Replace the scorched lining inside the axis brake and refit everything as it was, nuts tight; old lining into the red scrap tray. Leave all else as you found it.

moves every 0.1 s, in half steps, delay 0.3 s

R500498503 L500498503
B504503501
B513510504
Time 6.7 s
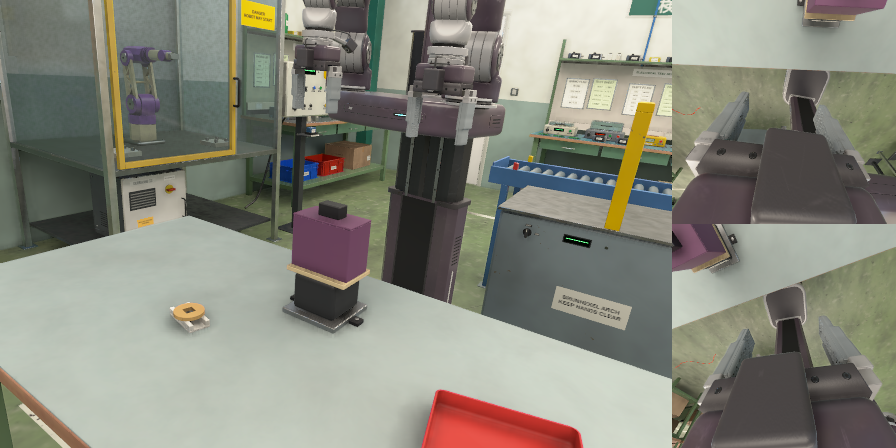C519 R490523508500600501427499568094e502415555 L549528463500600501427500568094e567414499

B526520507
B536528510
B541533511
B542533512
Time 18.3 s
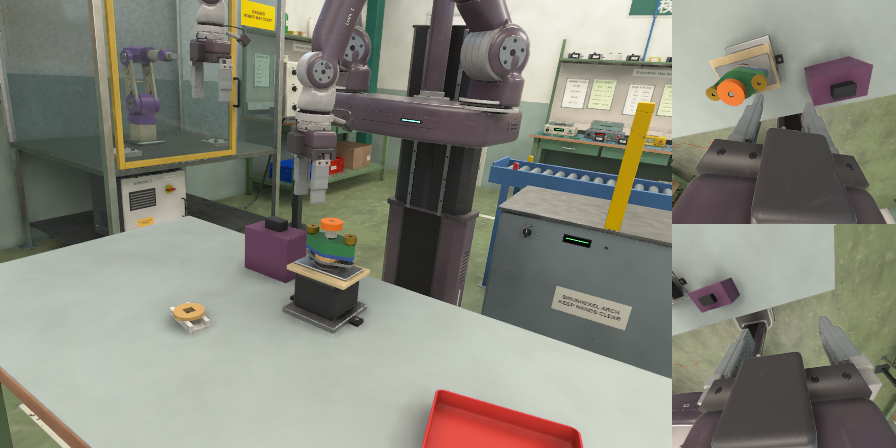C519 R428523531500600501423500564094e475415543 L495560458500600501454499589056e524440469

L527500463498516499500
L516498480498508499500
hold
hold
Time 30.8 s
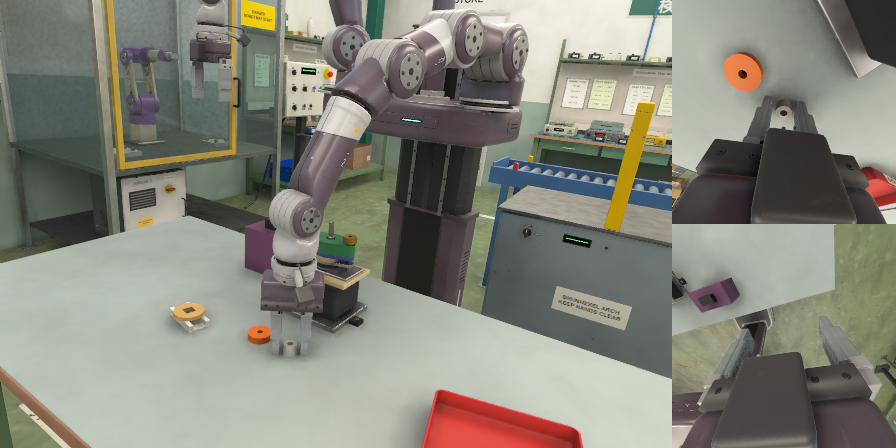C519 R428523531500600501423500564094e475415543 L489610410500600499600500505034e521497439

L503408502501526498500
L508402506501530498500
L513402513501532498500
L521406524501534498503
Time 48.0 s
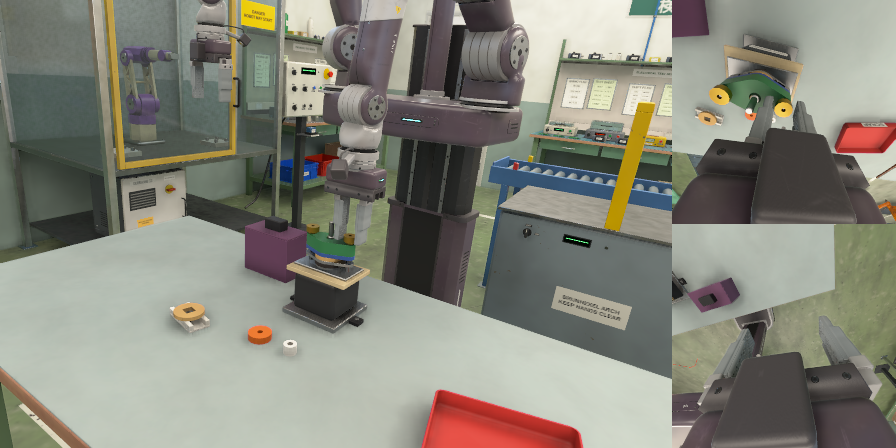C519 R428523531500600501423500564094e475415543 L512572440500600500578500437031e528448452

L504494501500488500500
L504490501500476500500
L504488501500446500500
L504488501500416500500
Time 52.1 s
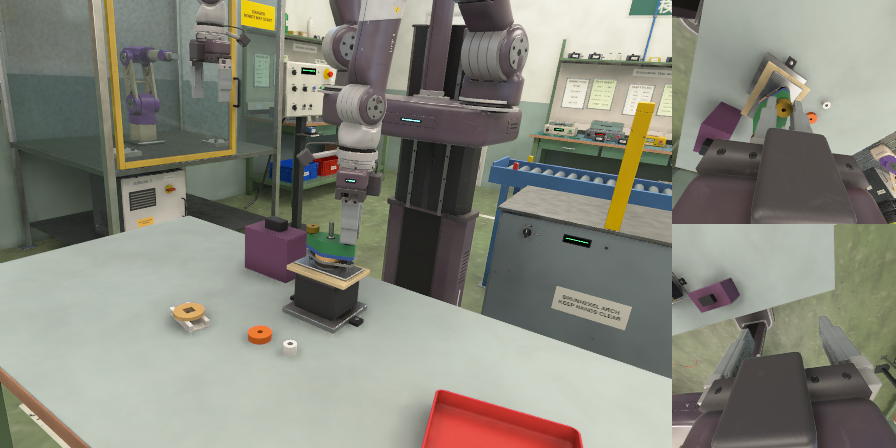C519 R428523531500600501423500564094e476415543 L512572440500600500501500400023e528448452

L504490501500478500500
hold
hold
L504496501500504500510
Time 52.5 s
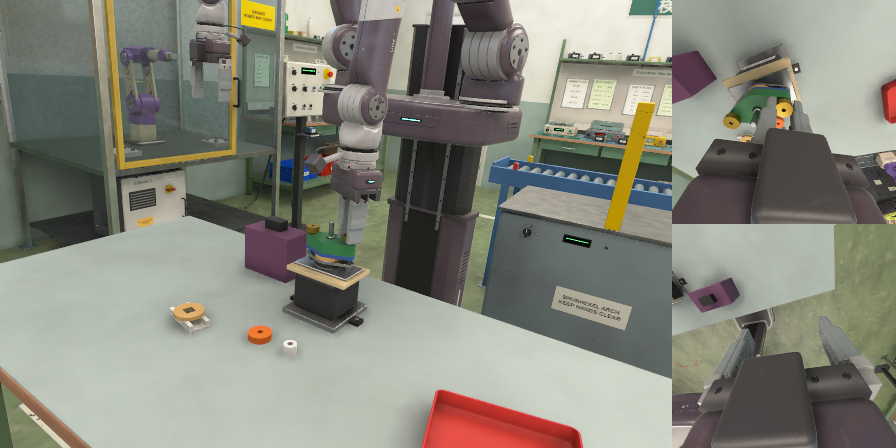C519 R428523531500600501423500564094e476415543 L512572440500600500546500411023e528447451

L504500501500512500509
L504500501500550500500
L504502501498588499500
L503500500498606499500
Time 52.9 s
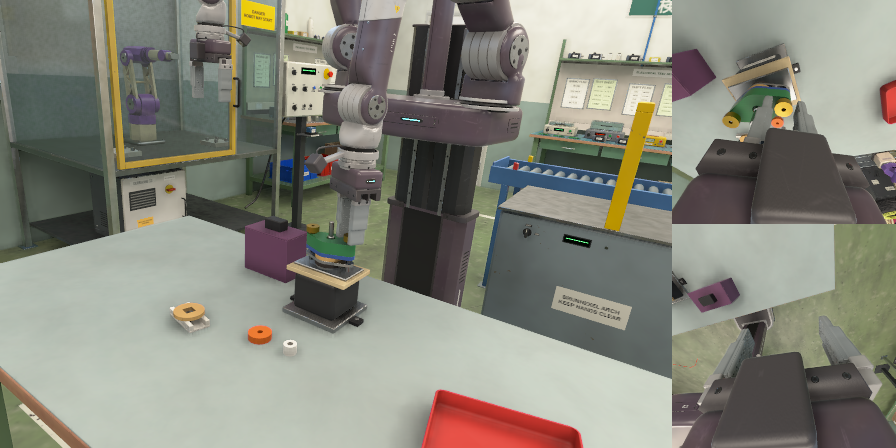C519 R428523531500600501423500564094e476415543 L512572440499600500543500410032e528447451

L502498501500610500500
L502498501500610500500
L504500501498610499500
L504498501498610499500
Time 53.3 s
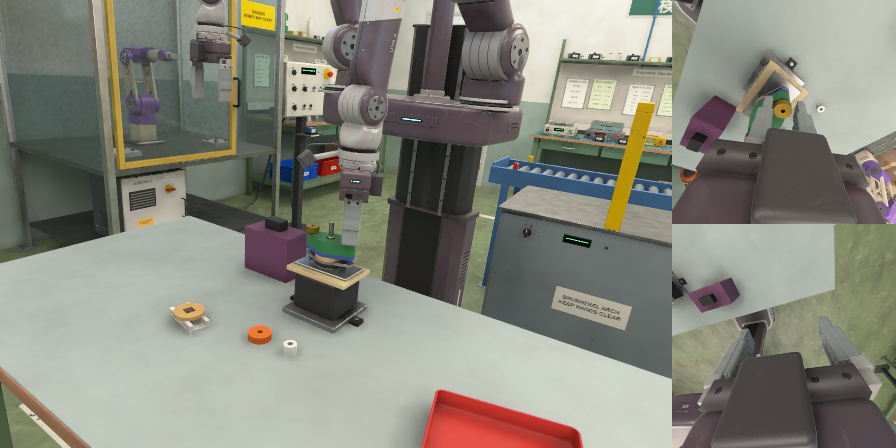C519 R428523531500600501423500564094e475415543 L512572440500600500471500404032e528447451

L502498501500610500500
L500498500500610500500
L503498500498608499500
L503498500498610499500
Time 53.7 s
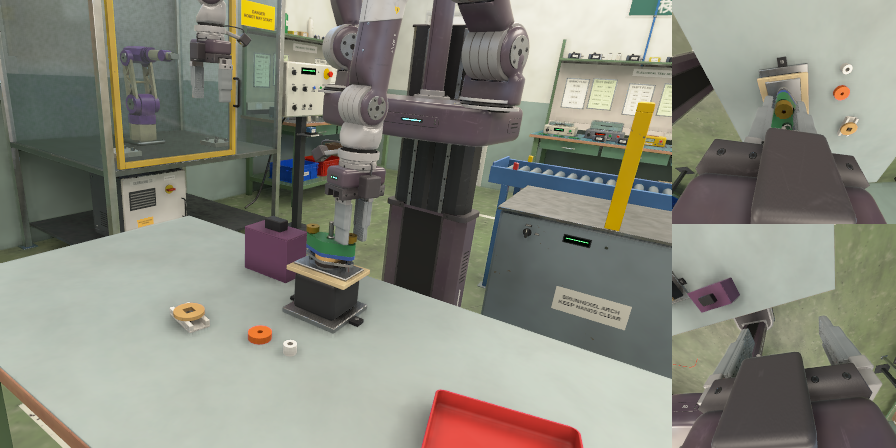C519 R428523531500600501423500564094e475415543 L512572440500600500409500458032e528447451

L502498501500610500500
L502498501500610500500
L503498500498610499500
L503498500498610499500
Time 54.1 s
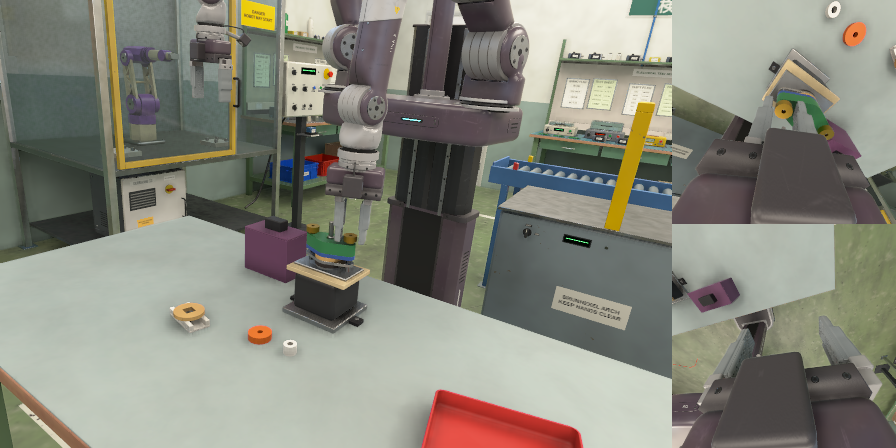C519 R428523531500600501423500564094e475415543 L512572440500600500408500538032e528447451

L503498500500610500500
L504500501500610500500
L502500501498610499500
L502498501498610499500
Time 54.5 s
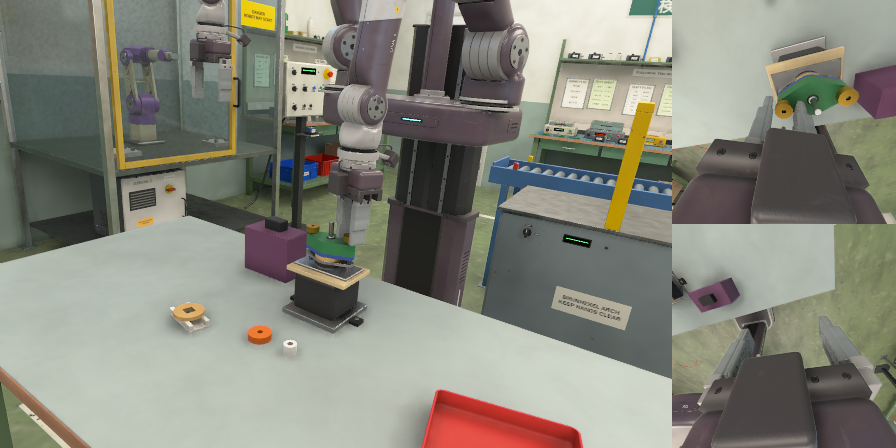C519 R428523531500600501423500564094e475415543 L512572440500600500466500594032e528447451

L503498502500610500500
L504498501500610500500
L503498500497610500500
L503498500497610500500
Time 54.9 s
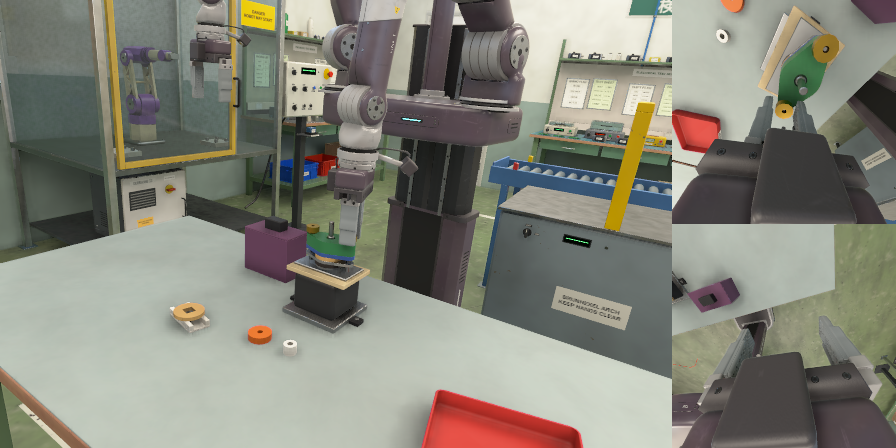C519 R428523531500600501423500564094e475415543 L512572440500600500547500588032e528448452

L502498501500610500500
L502498501500610500500
L503500500498610499500
L503500500498610499500
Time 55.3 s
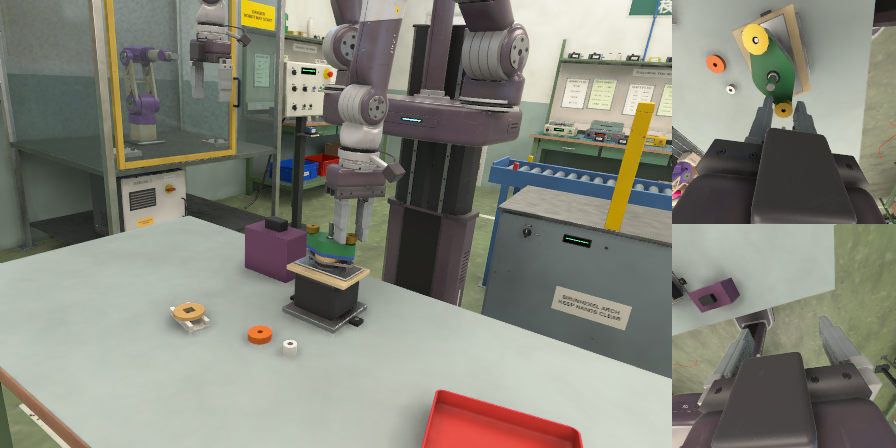C519 R428523531500600501423500564094e475415543 L512572440500600500597500525032e528447452

L502498501500604500500
L502498501500574500500
L504498501500540500482
L504498501500516500500
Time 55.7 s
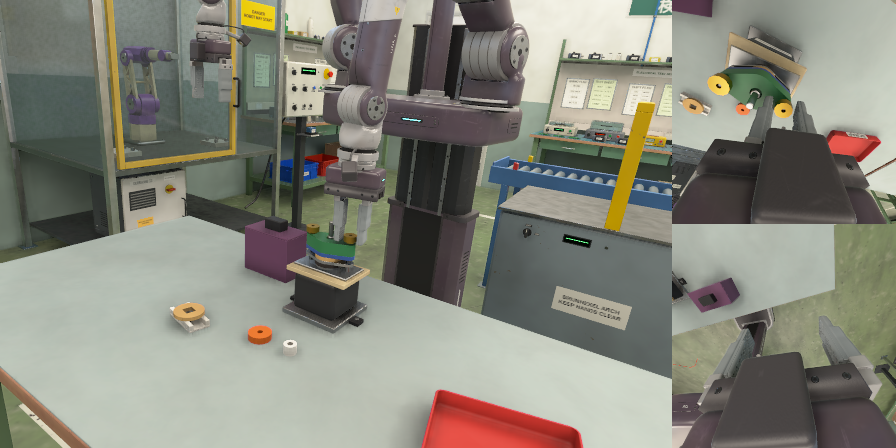C519 R428523531500600501423500564094e475415543 L512572440500600500584500446032e528448452

L503498500499500502500
L503494500499488502500
L503490500500474500500
L503490500502442501500
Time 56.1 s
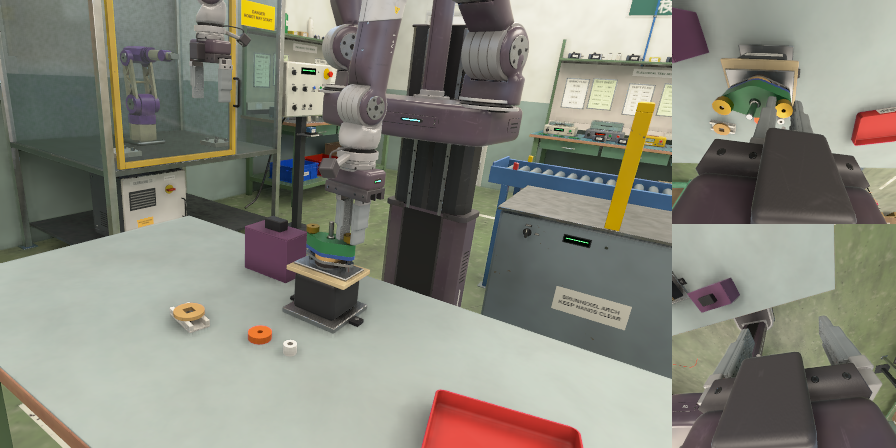C519 R428523531500600501423500564094e475415543 L512572440500600500573500432024e528448452

L503490500502410501500
L503490500502394501500
L503490500502390501500
L503490500502392501500
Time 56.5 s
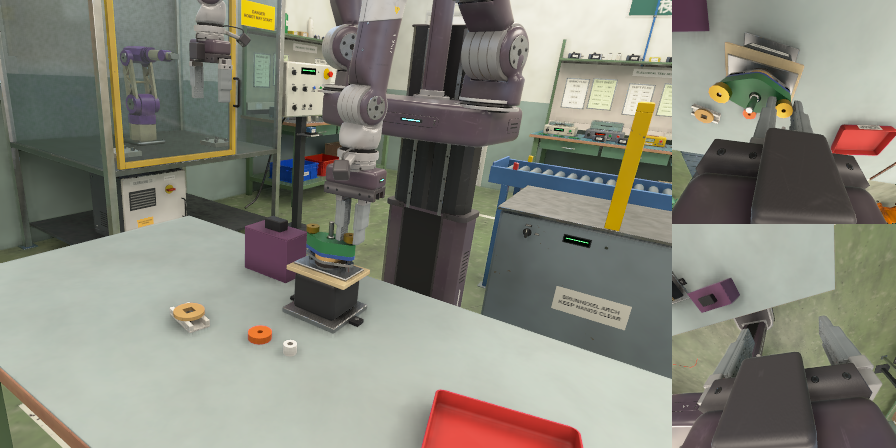C519 R428523531500600501423500564094e476415543 L512572440500600500595500467024e528447452

L503490500500390503500
L502490501500392503500
L502490501500392503500
L502490501500390503500
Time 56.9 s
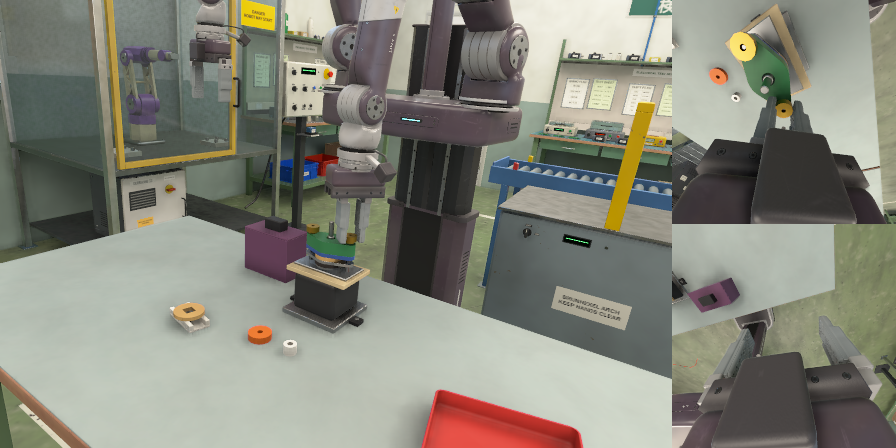C519 R428523531500600501423500564094e476415543 L512572440501600500588500548024e528447452

L503490500500392503500
L503490500500392503500
L501490498500392503500
L501490498500390503500
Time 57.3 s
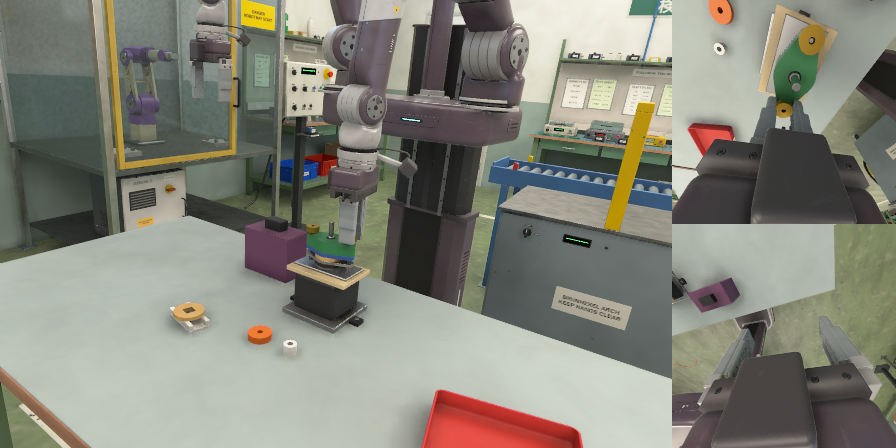C519 R428523531500600501423500564094e476415543 L512572440501600500525500597024e528447452

L503498500500398500500
L503500500500438500500
L500500500500478500500
hold
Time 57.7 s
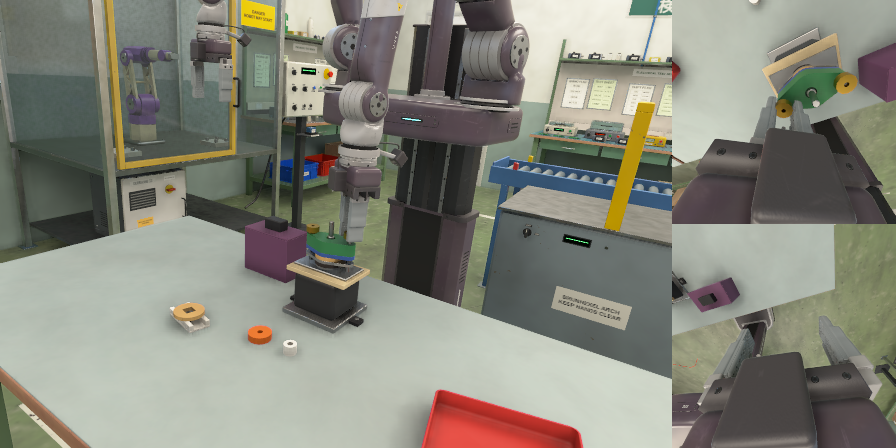C519 R428522531500600501423500564094e475415543 L512571440500600500448500586024e528447452

L503498500
L503496500
L503486500
L501472498
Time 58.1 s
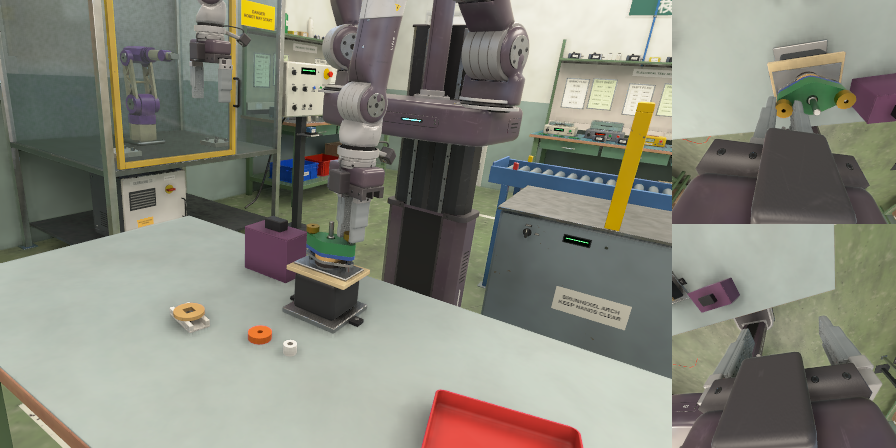C519 R428523531500600501423500564094e475415543 L512571440500600500440500580024e528447452

L501456496
L500448490500506500500
L494462465500522500500
L487482439500540500500
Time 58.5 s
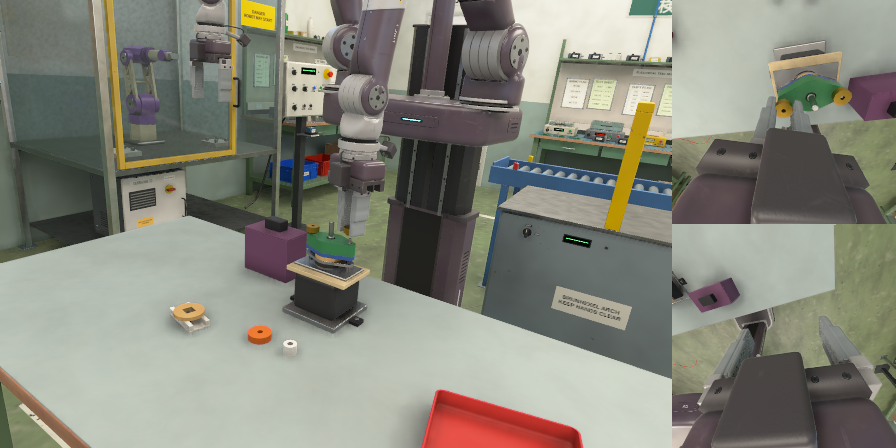C519 R428523531500600501423500564094e475415543 L512566439500600500440500580024e530442453

L482500420500552500500
L479510413498558499500
L482528420498558499500
L483544431497558500500
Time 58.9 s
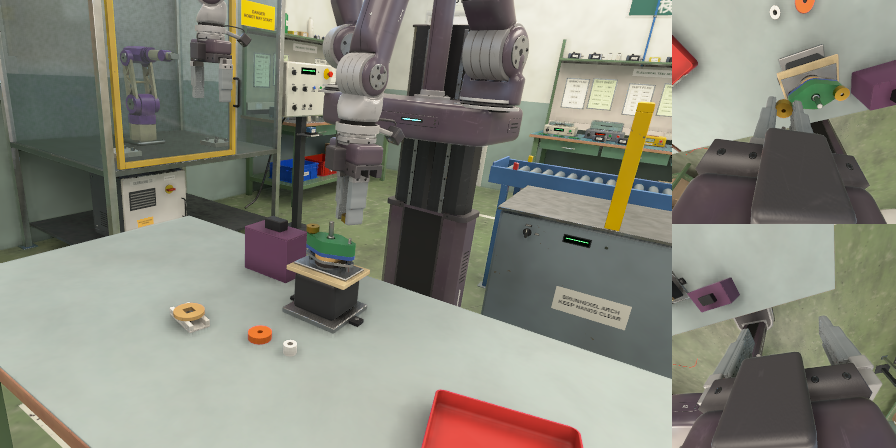C519 R428523531500600501423500564094e475415543 L509561427499600501464499593024e533442449

L487564442496558502500
L490578451496558502500
L493586464497560500500
L494590475497560500500
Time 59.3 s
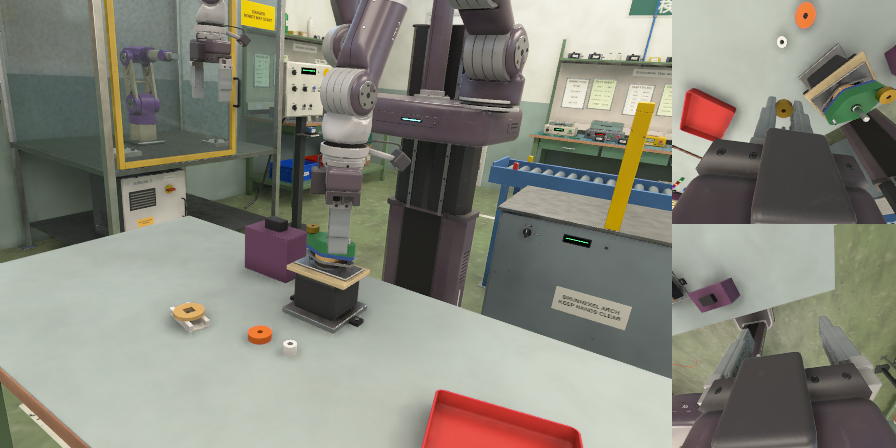C519 R428523531500600501423500564094e476415543 L505571412500600501507499600024e531455439

L497594485499560502500
L499596494499558502500
L501588498497552500500
L502576501497544500500
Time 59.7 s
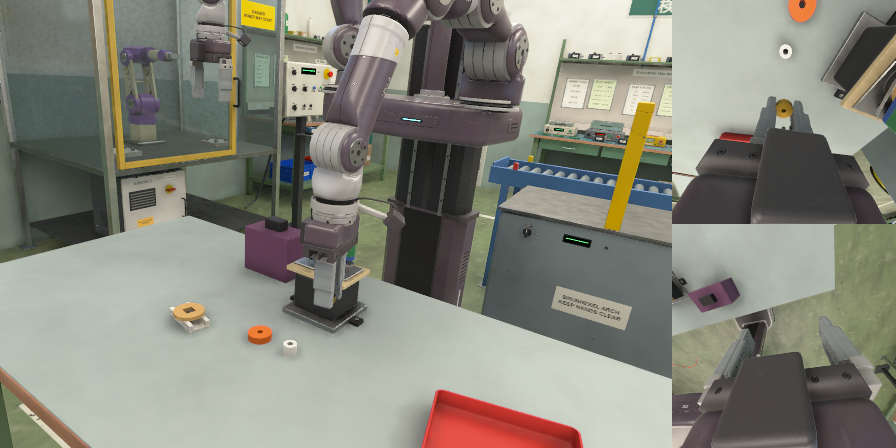C519 R428523531500600501423500564094e476415543 L503590405500600501550499586024e528474433

L500556503499532502500
L500538503499520502500
L502524501499510502500
L502518501
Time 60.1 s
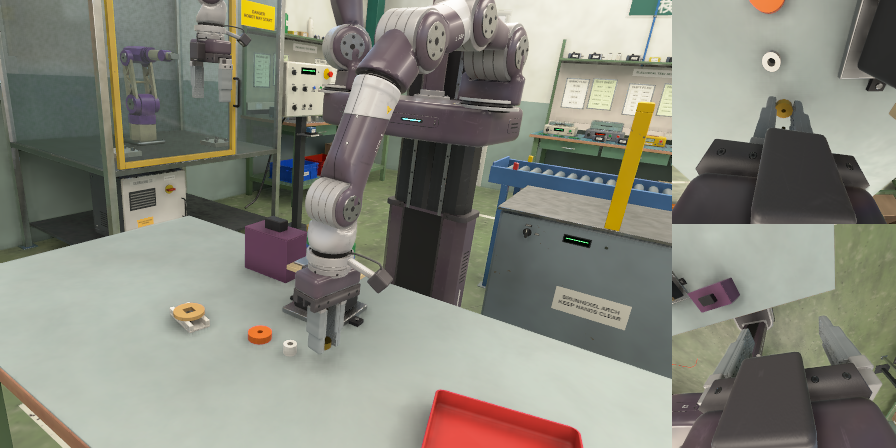C519 R428523531500600501423500564094e476415543 L503607405500600500576499565024e528490432

L503508502
hold
hold
L503502502500500500513
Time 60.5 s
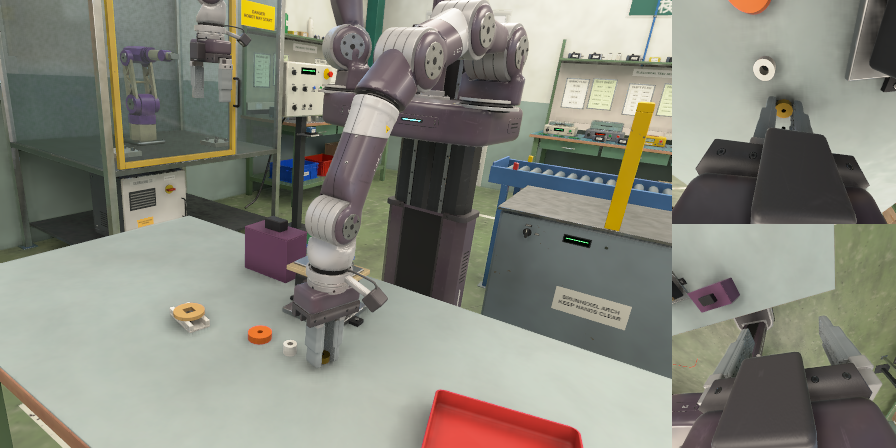C519 R428523531500600501423500564094e476415543 L503611405500600500579500562024e528494433

hold
hold
hold
L502496501
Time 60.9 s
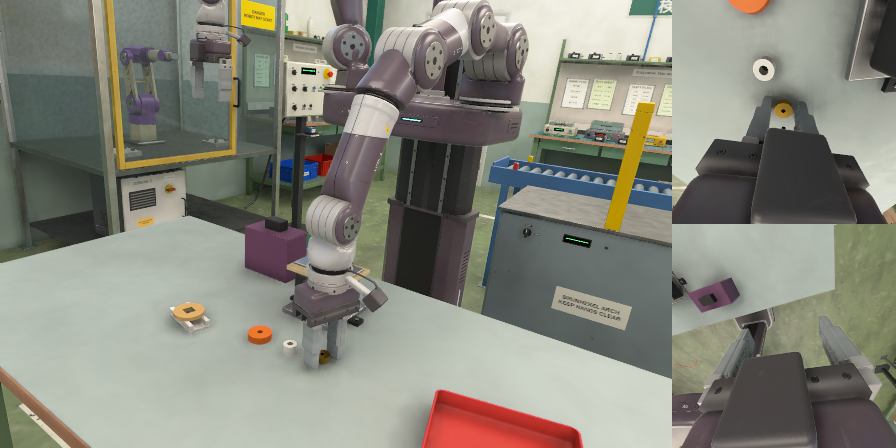C519 R428523531500600501423500564094e475415543 L503611405500600500579500562037e528494433

L502488501
L502474501500502500500
L502454501500512500500
L502438501500524500500
L502420501500540500500
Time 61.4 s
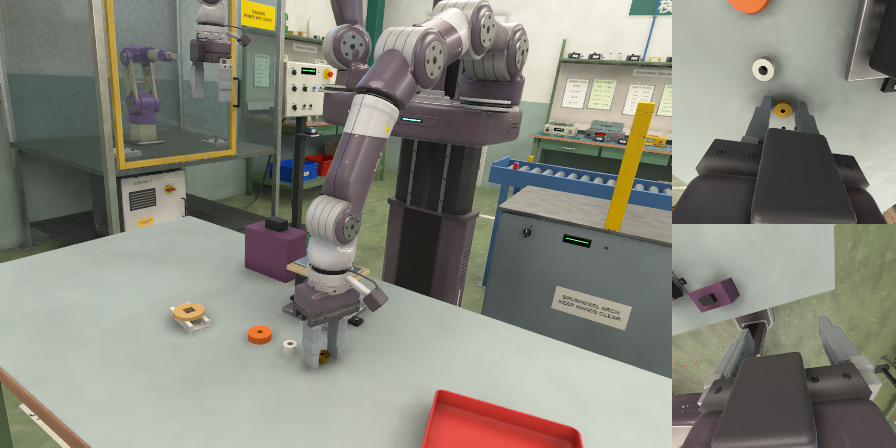C519 R428523531500600501423500564094e476415543 L503610405500600500579500562037e528492433

L502408504501552498500
L500404513501558498500
L497408526500558500500
L495416542500560500500
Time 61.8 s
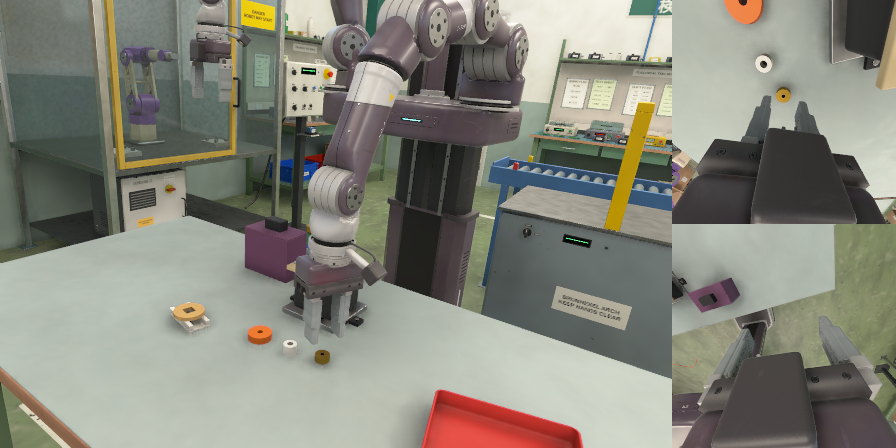C519 R428523531500600501423500564094e476415543 L503595405499600499591501542037e528476433

R502498501 L492424555501562498500
L491434567501562498500
L488440577501560498500
L487446584501560498500
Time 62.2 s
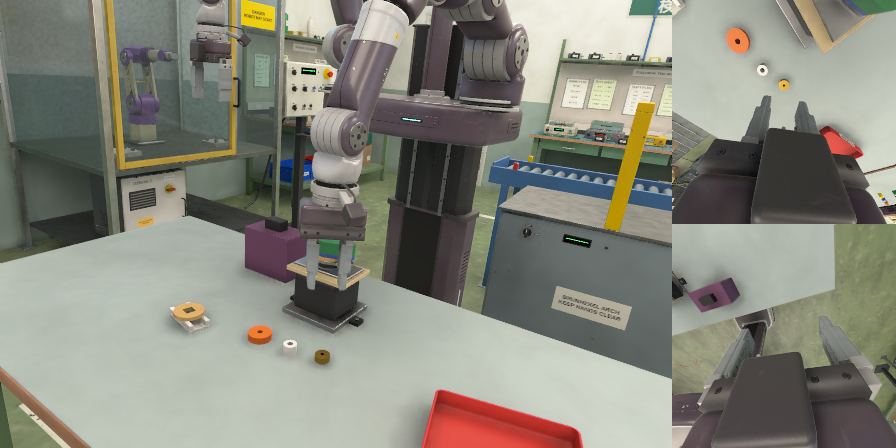C519 R428523531500600501423500564094e475415543 L502576412499600499600501499037e529458440

L486458589501560498500
L487472591500560500500
L487486591500558500500
L487498581503550500500
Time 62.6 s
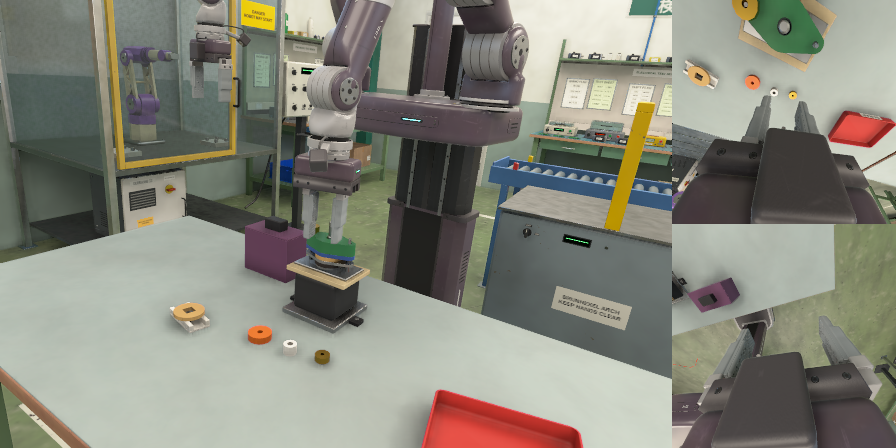C519 R428523531500600501423500564094e475415543 L499564428500600499589500455037e527445452

L489504565503540500500
L494506546501528498500
L498502529500518500500
L502500514502508501500
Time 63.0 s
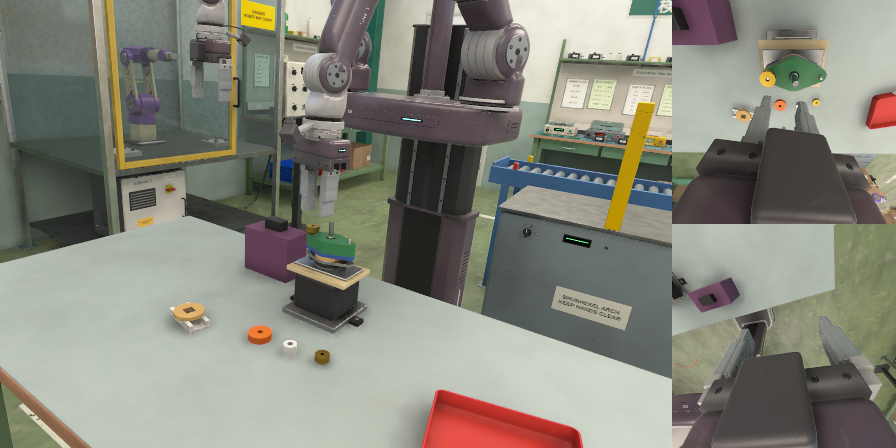C519 R428523531500600501423500564094e475415543 L496561446500600499565500424037e524442462

hold
hold
hold
hold
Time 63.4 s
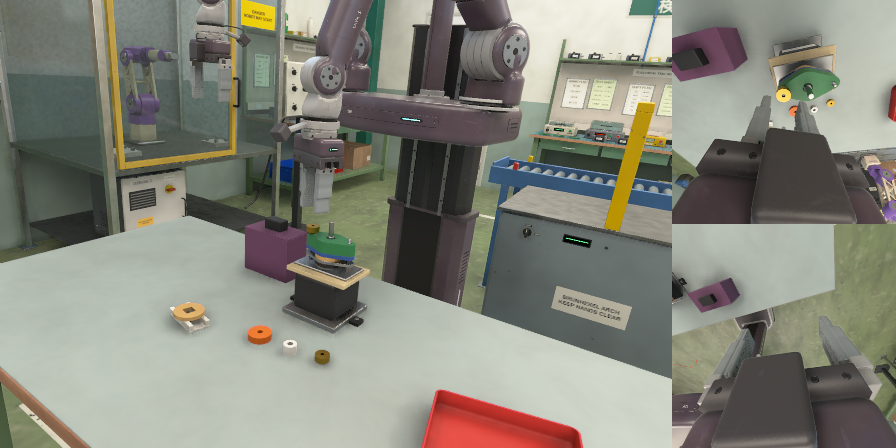C519 R428523531500600501423500564094e475415543 L495562452500600500556500417037e523442465

L502508501
L502518501
L503530500
L503538500
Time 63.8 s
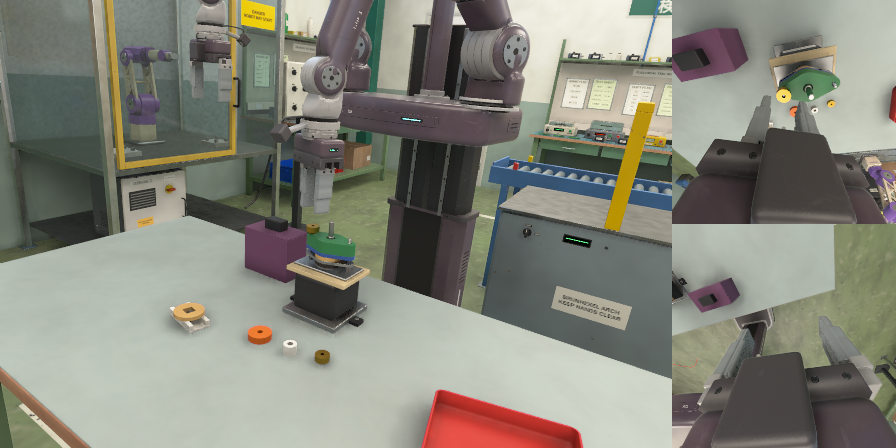C519 R428523531500600501423500564094e475415543 L495563452500600500556500417037e523443464

L503534500
L503522500
L504512501
hold
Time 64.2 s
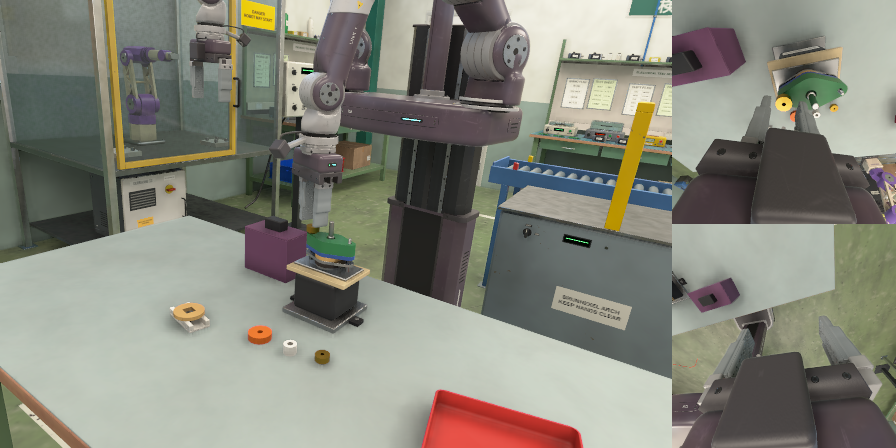C519 R428523531500600501423500564094e475415543 L495570452500600500556500417037e520449463

hold
L503498500500500500477
hold
hold
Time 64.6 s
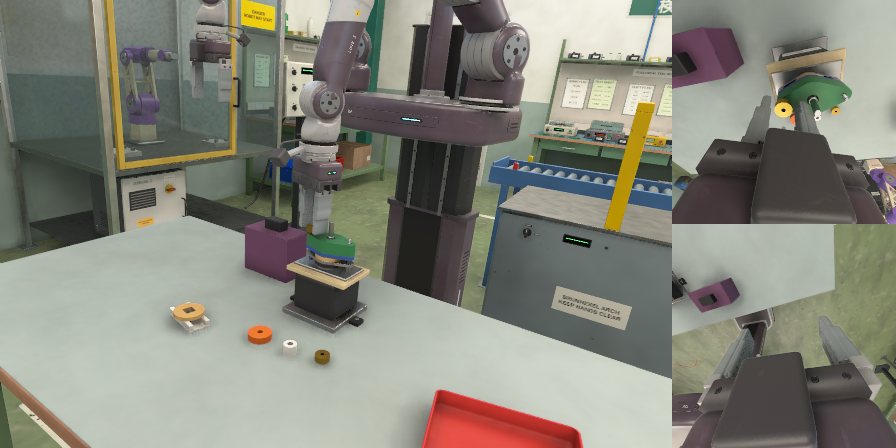C519 R428523531500600501423500564094e475415543 L495572452500600500556500417037e519450463

hold
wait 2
L503498500500490500500
L501498498500472500500
L501498498500436500500
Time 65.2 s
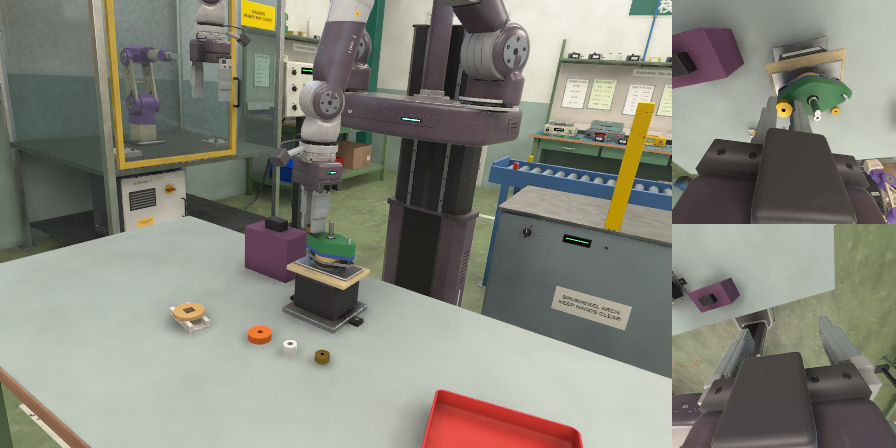C519 R428523531500600501423500564094e475415543 L495572452500600500556500417022e519450463

L501498498502404501500
L501498498502392501500
L503498500502388501500
L503498500502388501500
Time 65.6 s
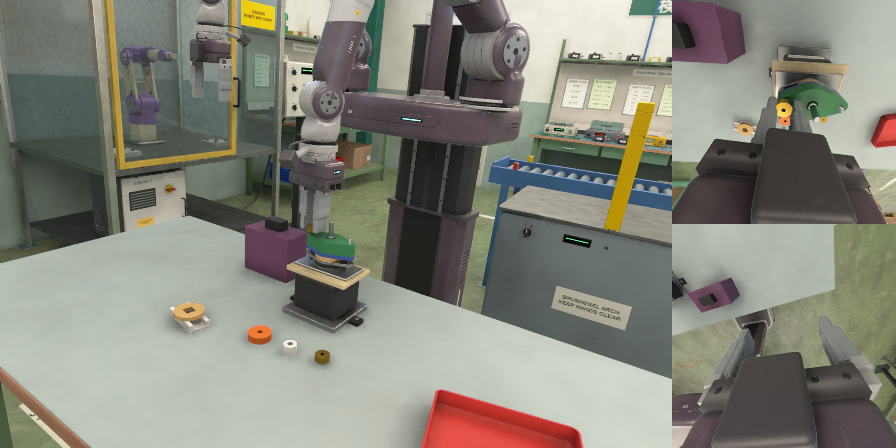C519 R428523531500600501423500564094e475415543 L495572452500600500586500449022e519450463

L503498500502390501500
L503498500502388501500
L503498500502390501500
L503498500500388503500
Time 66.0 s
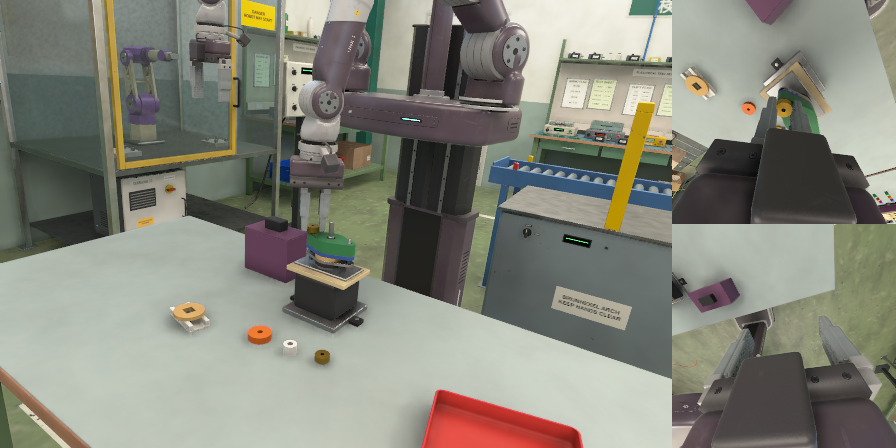C519 R427523531500600501423500564094e475415543 L495572452500600500596500529022e519450463

L503498500502388501500
L503498500502390501500
L503498500502390501500
L503498500502390501500
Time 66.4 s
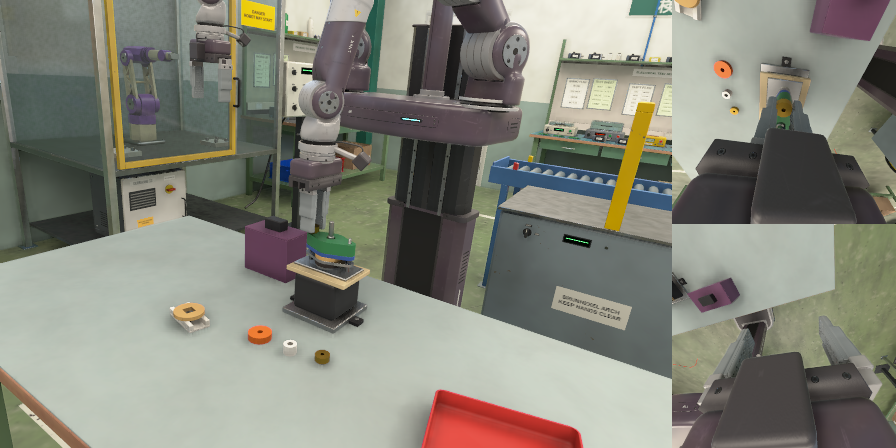C519 R428523531500600501423500564094e475415543 L495572452500600500542500591022e519450463

L503498500502390501500
L503498500502388501500
L503498500500390503500
L503498500500388503500
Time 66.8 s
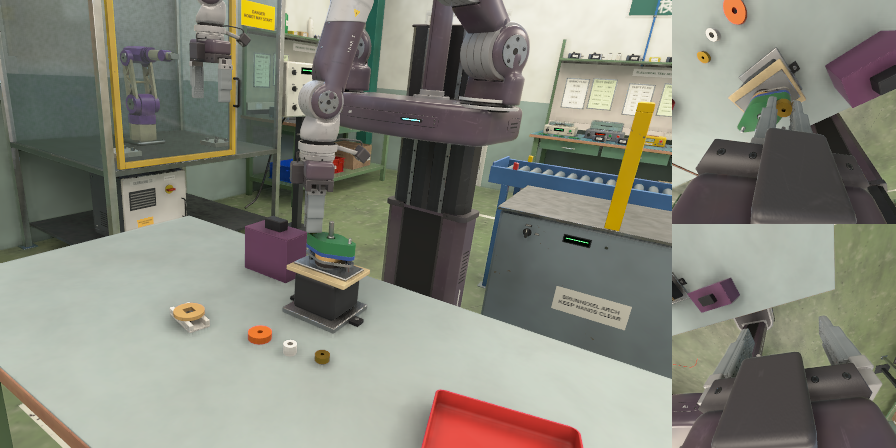C519 R428523531500600501423500564094e475415543 L495572452501600500461500592022e519450463

L503498500500390503500
L503498500500390503500
L502498501500390503500
L502498501500390503500
